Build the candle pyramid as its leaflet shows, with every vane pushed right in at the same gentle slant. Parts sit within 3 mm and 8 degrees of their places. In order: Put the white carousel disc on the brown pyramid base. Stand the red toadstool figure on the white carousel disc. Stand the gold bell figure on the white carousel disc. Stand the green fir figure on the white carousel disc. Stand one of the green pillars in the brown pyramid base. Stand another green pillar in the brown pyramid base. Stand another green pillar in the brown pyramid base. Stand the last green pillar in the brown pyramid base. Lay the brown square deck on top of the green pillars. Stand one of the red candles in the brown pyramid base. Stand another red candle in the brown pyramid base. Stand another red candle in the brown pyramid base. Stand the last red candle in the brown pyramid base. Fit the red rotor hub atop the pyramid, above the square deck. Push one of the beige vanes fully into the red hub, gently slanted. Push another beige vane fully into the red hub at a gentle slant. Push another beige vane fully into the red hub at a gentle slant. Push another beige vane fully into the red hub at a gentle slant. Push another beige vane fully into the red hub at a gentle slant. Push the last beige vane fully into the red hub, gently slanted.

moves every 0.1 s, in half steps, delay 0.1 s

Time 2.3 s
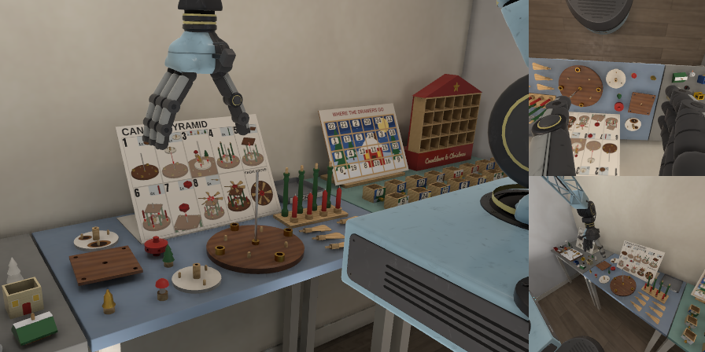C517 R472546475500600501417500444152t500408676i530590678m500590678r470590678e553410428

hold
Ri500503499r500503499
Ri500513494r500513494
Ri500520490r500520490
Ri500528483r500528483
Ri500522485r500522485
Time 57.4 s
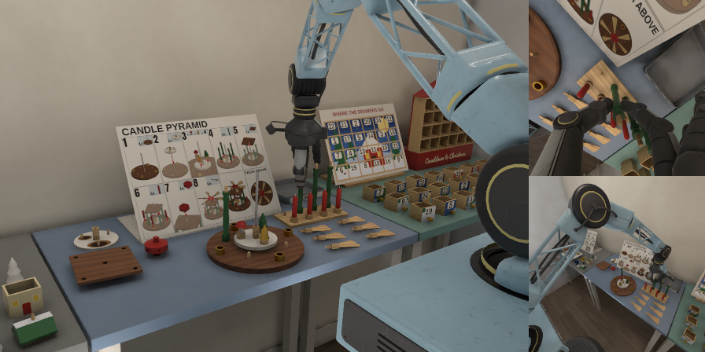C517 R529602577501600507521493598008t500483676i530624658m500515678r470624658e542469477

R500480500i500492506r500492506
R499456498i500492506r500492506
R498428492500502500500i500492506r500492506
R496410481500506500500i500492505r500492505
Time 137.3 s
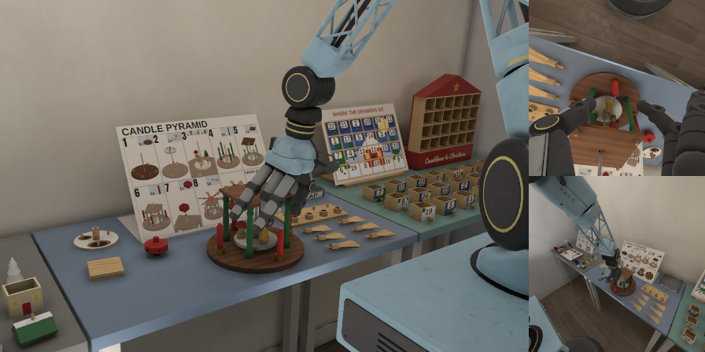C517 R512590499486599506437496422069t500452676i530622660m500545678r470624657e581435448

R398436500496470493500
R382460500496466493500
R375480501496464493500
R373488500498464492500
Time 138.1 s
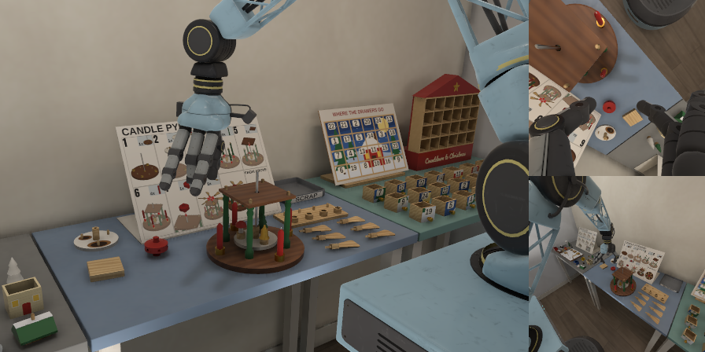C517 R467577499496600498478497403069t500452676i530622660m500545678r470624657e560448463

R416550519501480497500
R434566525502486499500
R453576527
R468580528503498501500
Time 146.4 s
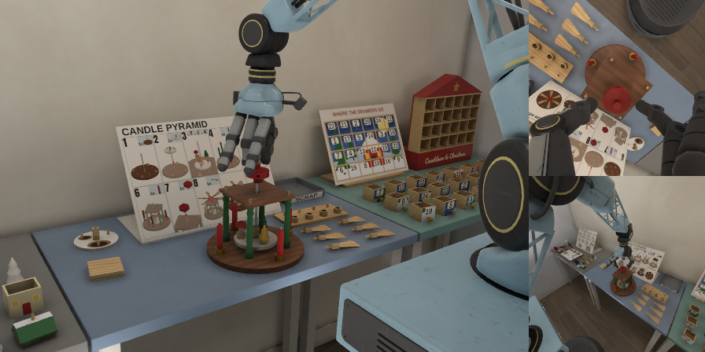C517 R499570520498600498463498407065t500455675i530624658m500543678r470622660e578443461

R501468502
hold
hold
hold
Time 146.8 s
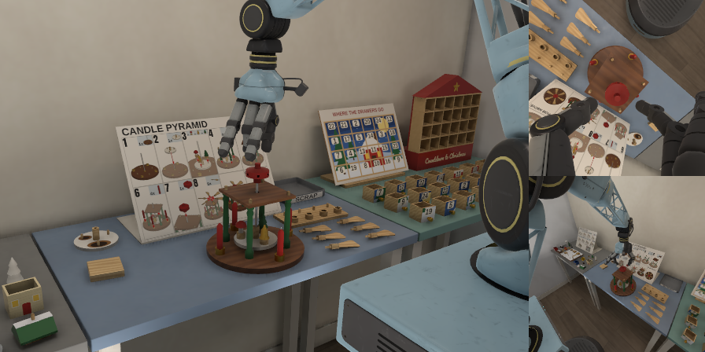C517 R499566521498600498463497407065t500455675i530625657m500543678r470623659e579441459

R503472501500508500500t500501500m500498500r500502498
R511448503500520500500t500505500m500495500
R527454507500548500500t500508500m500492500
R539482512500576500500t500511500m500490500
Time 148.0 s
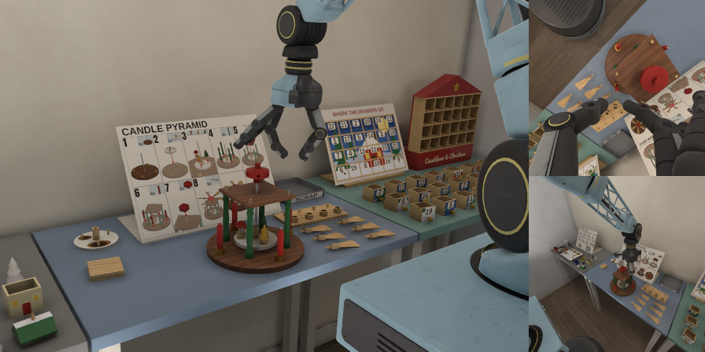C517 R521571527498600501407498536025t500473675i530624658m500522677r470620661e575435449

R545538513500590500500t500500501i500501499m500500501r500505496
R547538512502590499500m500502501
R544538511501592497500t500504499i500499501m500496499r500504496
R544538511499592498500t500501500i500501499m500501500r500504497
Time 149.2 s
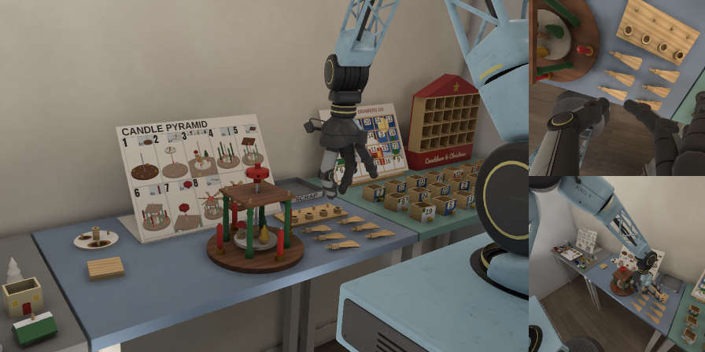C517 R550595535501600500576499565023t500475676i530625657m500522678r470625657e563443457

R545536513500592500500
R544536511500590500500
R545538513502590499500
R547538512502590499500
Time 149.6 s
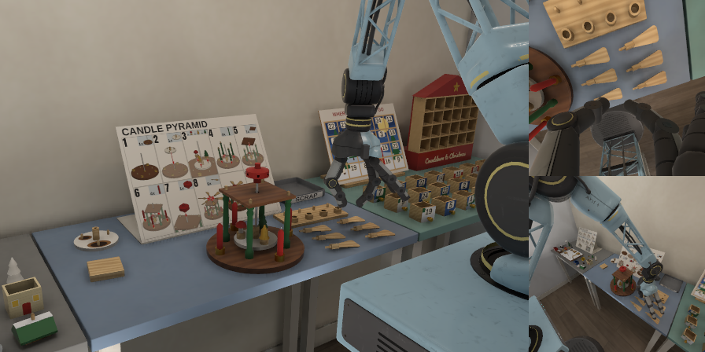C517 R560603537500600500600500501023t500475676i530625657m500522678r470625657e557448462

R545538513500590500500
R544538511500588500500
R541538511502584499500
R538538510502578499500e483532526
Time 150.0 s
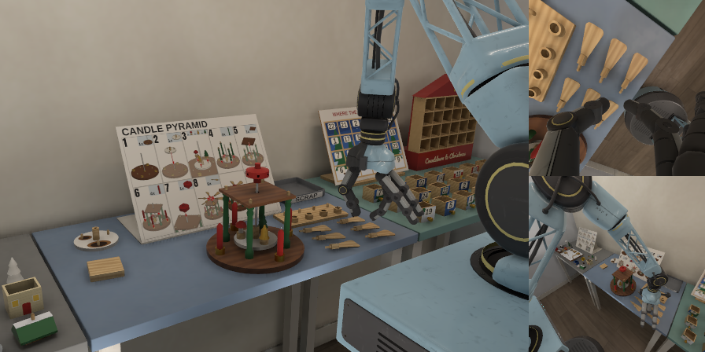C517 R568611540500600499583500445023t500475676i530625657m500522678r470625657e554453467

R528538509502558499500e488530528
R519536505500536500500e492526526
R508522502500518500500e495516515
Re498506504
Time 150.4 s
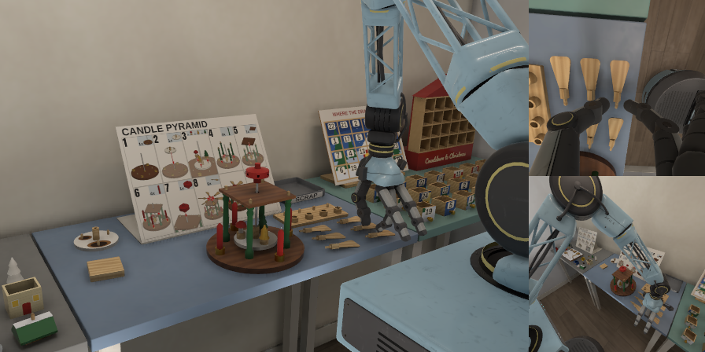C517 R574619541500600499556500417023t500475676i530625657m500522678r470625657e551459472

hold
hold
R500514500501498497500
R500528500
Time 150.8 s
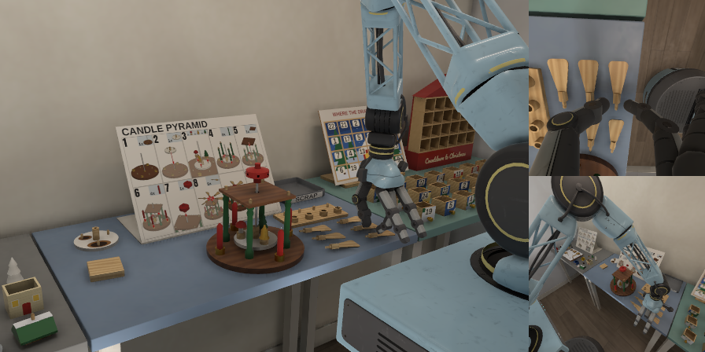C517 R574619541500600500556500417023t500475676i530625657m500522678r470625657e550460473

R500530500500498500500
R502522499
R502512499
hold
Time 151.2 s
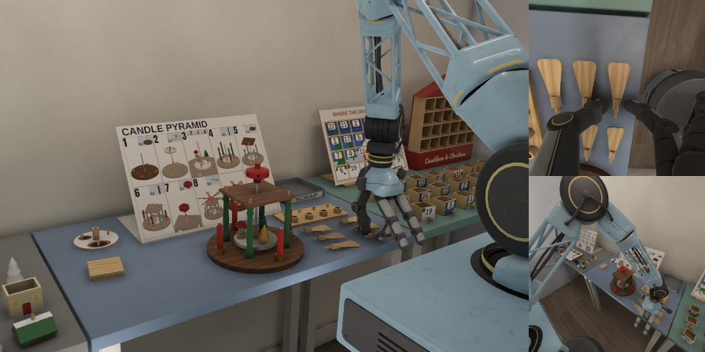C517 R574624541500600500556500417022t500476676i530625657m500522678r470625657e550463476

hold
Rt500504500m500497500
Rt500505500m500495500
hold
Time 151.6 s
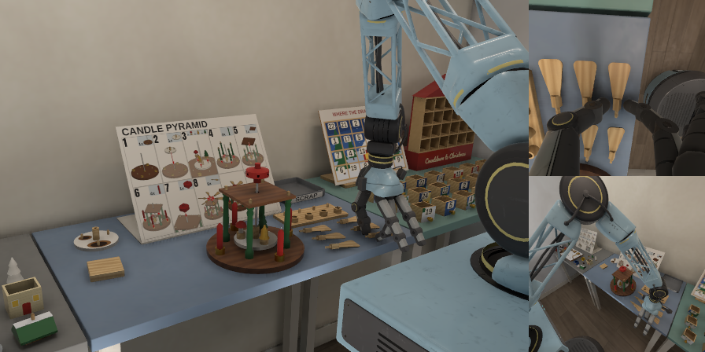C517 R574624542500600501556501417019t500477676i530625657m500520678r470625657e551463476

Rt500505500m500495500
Rt500505500m500495500
Rt500506500m500495500
Rt500506500m500495500
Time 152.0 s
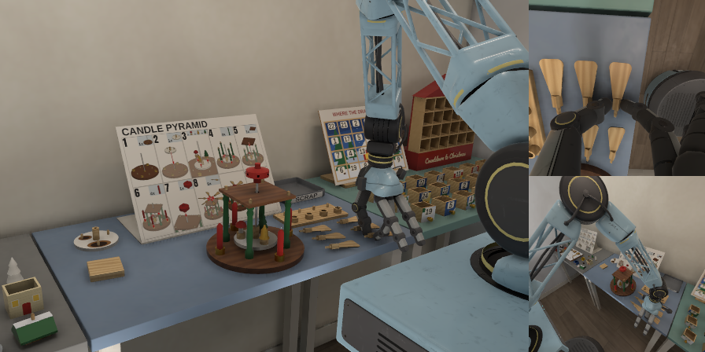C517 R574624542500600501556501417010t500480676i530625657m500515678r470625657e551463476

Rt500502499m500498499
Rt500506497i500497503m500491496r500497503
Rt500511495i500494505m500484492r500493506
Rt500514494i500493506m500480491r500493506
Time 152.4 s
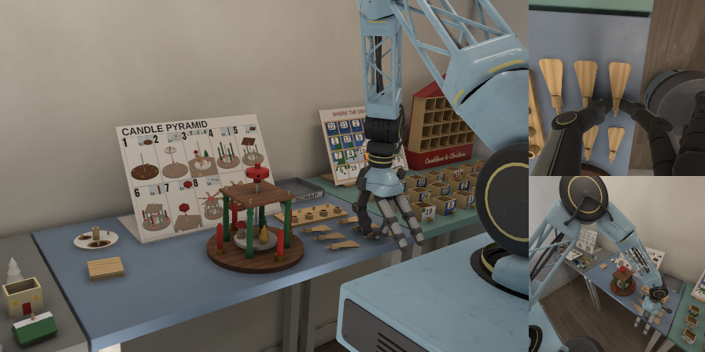C517 R574624542500600501556501417008t500481676i530623658m500513678r470624658e551463476

Ri500492506r500492506
R501490497i500492506r500492506
R501464497i500492506r500492506
R490430499500494500500i500492505r500492505
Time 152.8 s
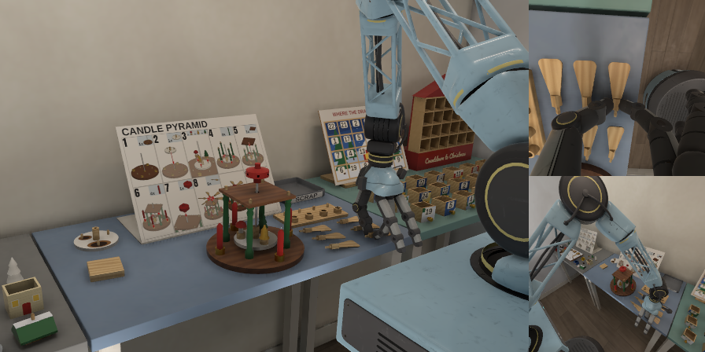C517 R574621541500600500556500417006t500483675i530613666m500512677r470613667e550461474

R475402496500484500500i500492505r500492505
R454392492502470499500i500492505r500492505
R431398489503454501500i500492505r500492505
R410412485504440502500i500492504r500493504
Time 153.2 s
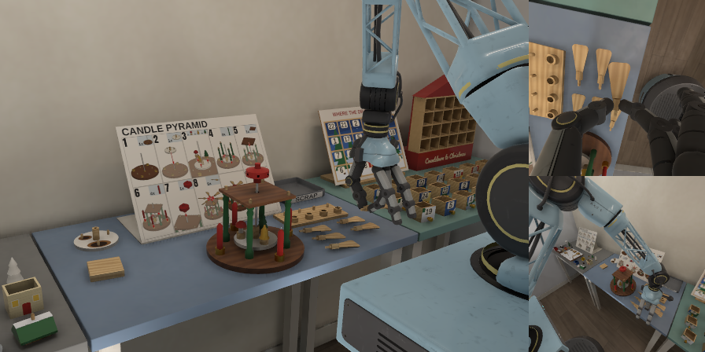C517 R564600540499600502573502432006t500483675i530603672m500512677r470603673e550449459

R398426483503430505500
R389436481503424505500i500495502e518464452
R385444482503422505500e517472462
R385446482501422506500i500497501r500498501
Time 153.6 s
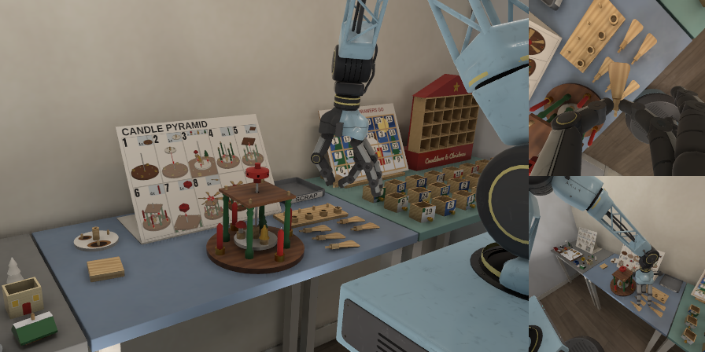C517 R544587536496600504596505473006t500483675i530597675m500512677r470599675e552442450

R384448480500422507500
R385448482499422510500
R383448483499422510500
R384448484498422508500
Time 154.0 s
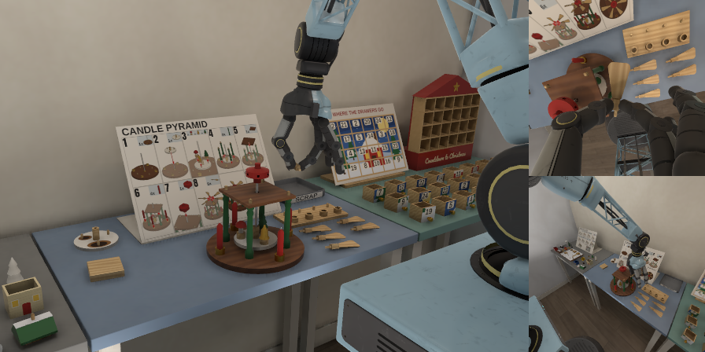C517 R519576532490599500594510531006t500483675i530594676m500512677r470598676e553438445

R386452483495424507500
R390462486495428507500
R395474487495430507500
R414500488494442506500
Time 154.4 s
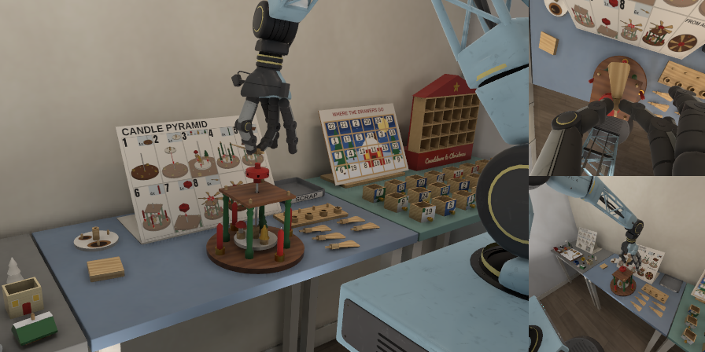C517 R495566529488599491562514577006t500483675i530594676m500512677r470597676e551440446

R444534491496464505500
R475554496498482504500
R492558498
R500544500
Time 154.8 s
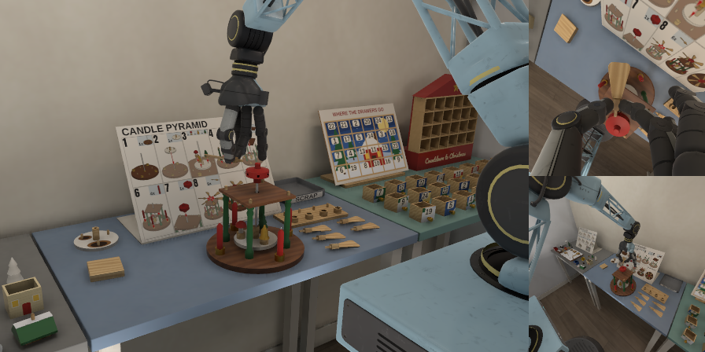C517 R484573527489598486541518590006t500483675i530594676m500512677r470597676e546446453

hold
hold
hold
hold
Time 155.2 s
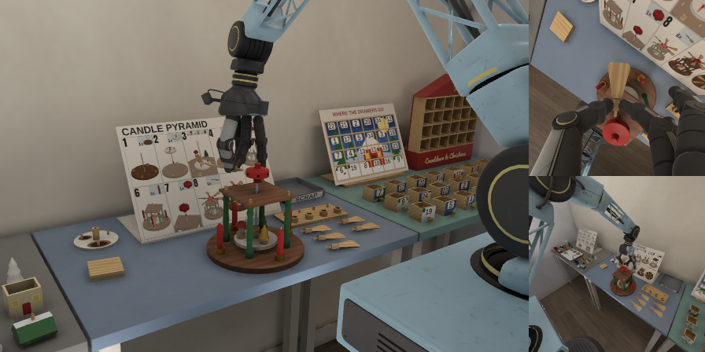C517 R485577527488598486541518589006t500483675i530594676m500512677r470597676e545448455

R505502504500502500500
R507502505498502501500
R505500504
R501500502
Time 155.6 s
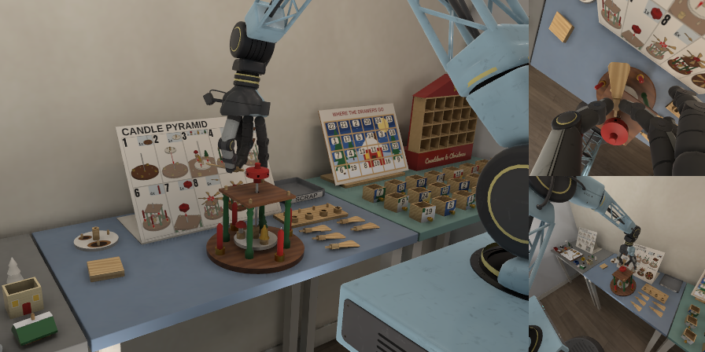C517 R486577528488598485542519589006t500483675i530594676m500512677r470597676e545448455

hold
R500500500
hold
R505498497
R510500494499500498500
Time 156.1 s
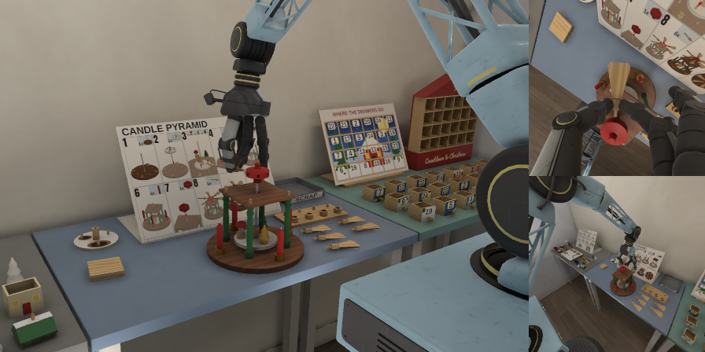C517 R486577528488598485542519589006t500483675i530594676m500512677r470597676e546448456

R515500494
R513500495
hold
hold
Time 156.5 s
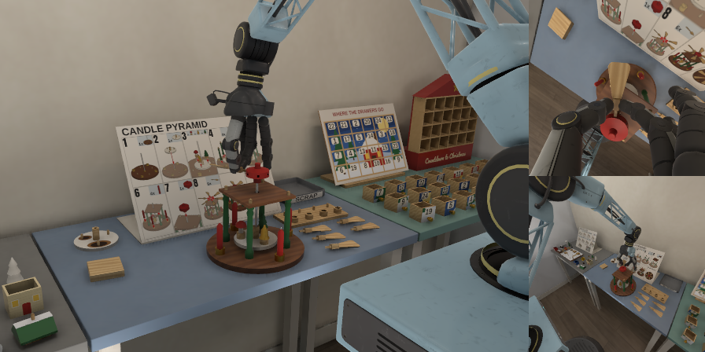C517 R488577527488598485542519589006t500483675i530594676m500512677r470597676e547447455

R500500500
hold
hold
R505500497
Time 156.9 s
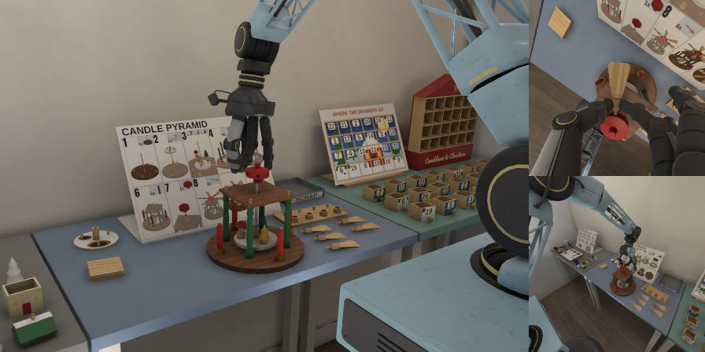C517 R488577526488598485542519589006t500483675i530594676m500512677r470597676e547447455

R510500494499502503500
R513498495
R513498495499502503500
hold
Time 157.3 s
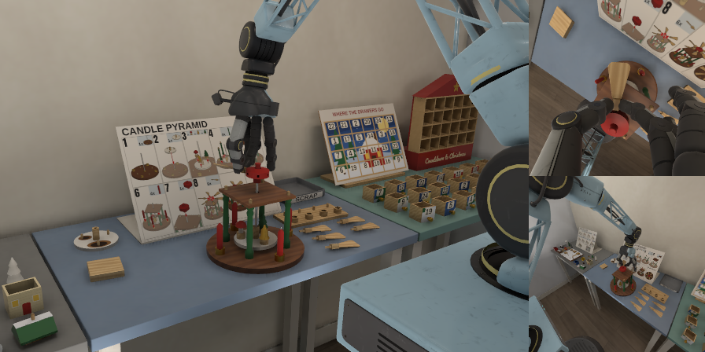C517 R491577525487598485543520588006t500483675i530594676m500512677r470597676e549445454

R503500498
hold
hold
Rt500509497m500485494r500499500
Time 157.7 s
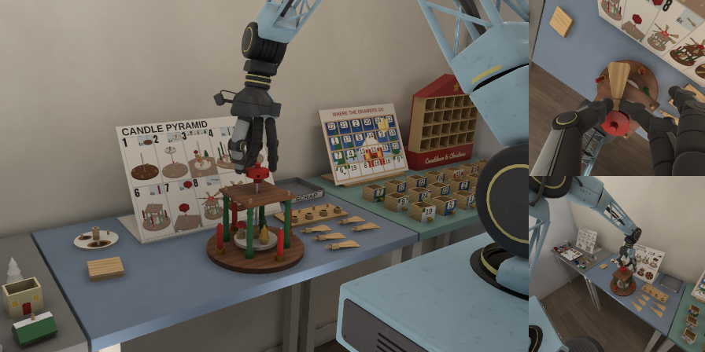C517 R491577525486598485543520588006t500483675i530594676m500512677r470597676e549445454

Rt500503499m500495498
Rt500499500m500501500r500501500
Rr500501500
Rt500499500
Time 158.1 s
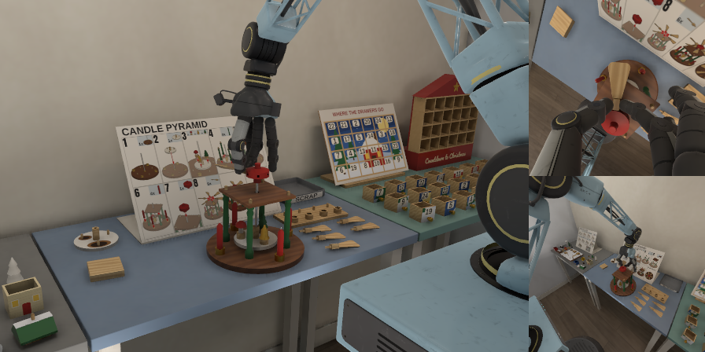C517 R491577525486598485543520588009t500482676i530594676m500514678r470598676e549445454

Rt500499500m500500499
Rt500497500i500502499m500503500r500501499
Rt500495500m500505500
Ri500505498m500505500r500505497
